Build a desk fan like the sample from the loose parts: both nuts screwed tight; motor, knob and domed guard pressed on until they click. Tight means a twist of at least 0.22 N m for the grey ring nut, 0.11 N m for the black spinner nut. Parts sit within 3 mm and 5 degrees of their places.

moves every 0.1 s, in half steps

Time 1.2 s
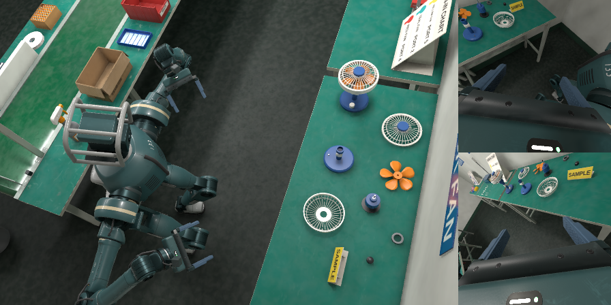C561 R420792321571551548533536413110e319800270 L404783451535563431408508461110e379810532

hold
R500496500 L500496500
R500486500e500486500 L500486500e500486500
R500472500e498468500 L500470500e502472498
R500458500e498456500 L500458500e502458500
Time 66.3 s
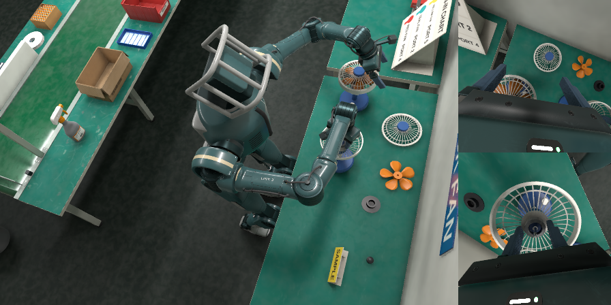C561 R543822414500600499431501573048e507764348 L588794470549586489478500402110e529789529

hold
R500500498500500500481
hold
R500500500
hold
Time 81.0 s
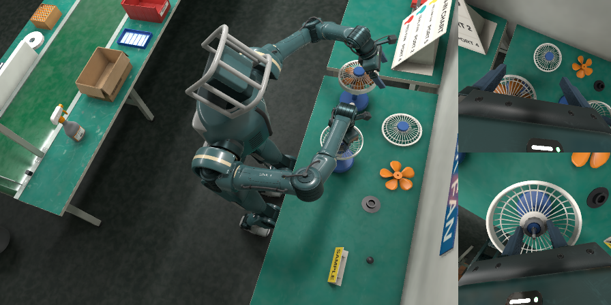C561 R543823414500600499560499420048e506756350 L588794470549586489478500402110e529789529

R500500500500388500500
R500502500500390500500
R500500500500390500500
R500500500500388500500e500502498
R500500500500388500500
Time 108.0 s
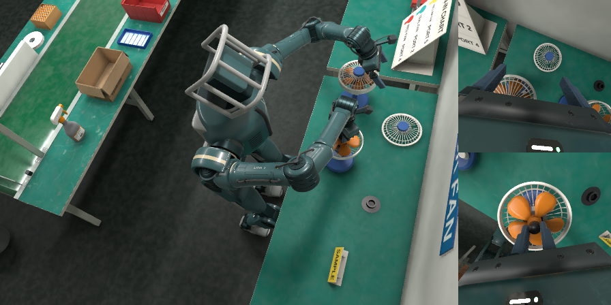C561 R543813414501600500543499410023e503742353 L588794470549586489478500402110e529788529

R500502502502556500500
R500502502502542500500
R500502502502538501500
R502502501502536501500
R502502501502542500500
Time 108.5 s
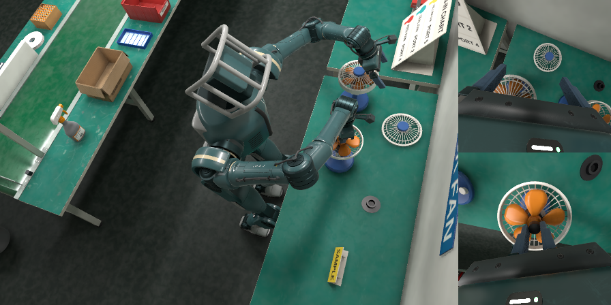C561 R543813414501600500507499400023e502740354 L588794470549586489478500402110e529788529

R500502502502568500500
R500502502502594501500e491474515
R500502502502608501500
R500502502502606501500
R500502502502580500500
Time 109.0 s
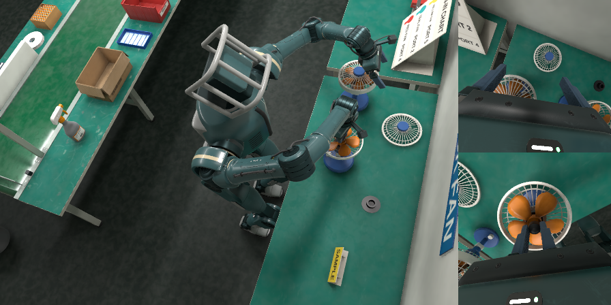C561 R543813414501600499429500430023e500734357 L588794470549586489478500402110e529788529

R500502502502554500500
R500502502502540500500
R500502502502536500500
R500502502502536500500
R500502502502540500500
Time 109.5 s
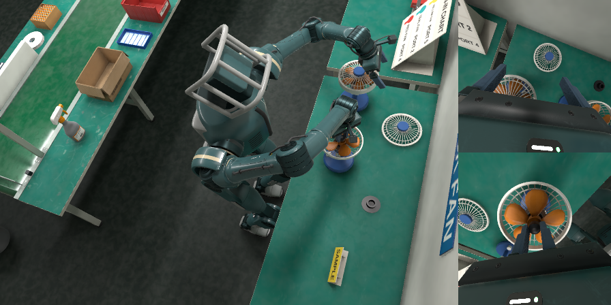C561 R543813414501600500408501461023e499731359 L588794470549586489478500402110e529788529

R499502502502566500500
R499502502502594501500
R499500502502606501500
R499500502502602501500
R499498502502566500500
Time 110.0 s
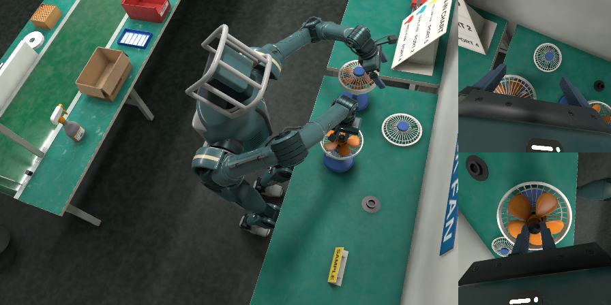C561 R543813414501600500409501541023e496725365 L588794470549586489478500402110e529788529

hold
hold
R498500500500500502500
hold
hold
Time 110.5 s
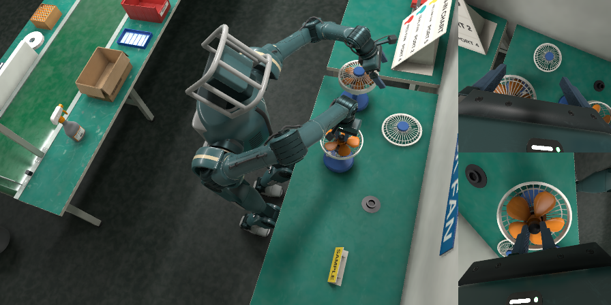C561 R543813414501600500411501545023e495725366 L588794470549586489478500402110e529788529

R499500502500500500515
R499500502500500500510
hold
hold
R500500498500492502500
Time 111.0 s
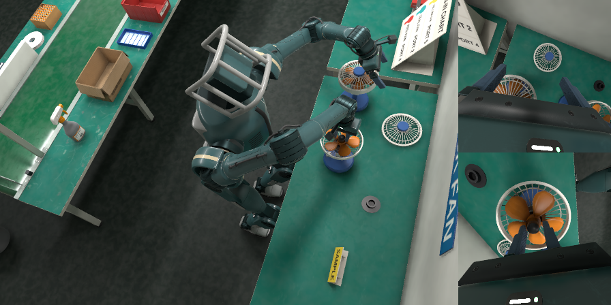C561 R543813414501600500411501545033e495724366 L588794470549586489478500402110e529788529

R500500498500454500500
R501500498500414498500
R501500498498394499500
R502500500498390499500
R502500500500390498500
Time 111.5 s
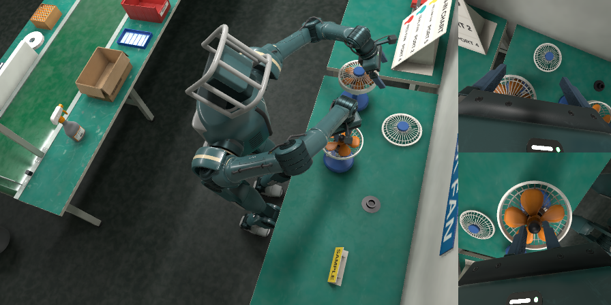C561 R543813414501600500407501464033e498730360 L588794470549586489478500402110e529788529

R500500500500392498500
R500500498498392499500
R500500500498390499500
R502500500498390499500
R502500500498390499500e508522490
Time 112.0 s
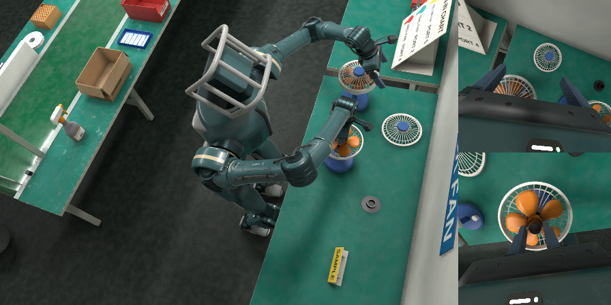C561 R543813414501600500480500402033e501738354 L588794470549586489478500402110e529788529

R500500500500390498500
R500500502500390500500
R500500500498390500500
R500500500498390499500
R500500500500390498500e504516493
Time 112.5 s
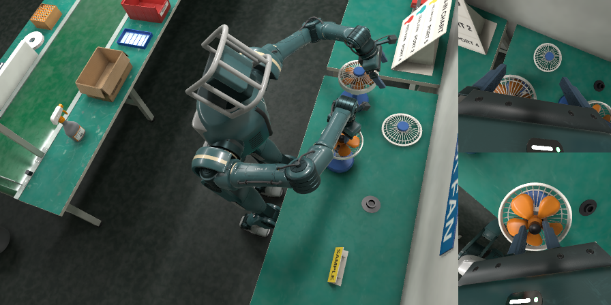C561 R543813415501600500566499425033e503744352 L588794470549586489478500402110e529788529

R500502500500390498500
R500500500500390498500
R498500500498390499500
R498500500498390500500
R500500500498390500500
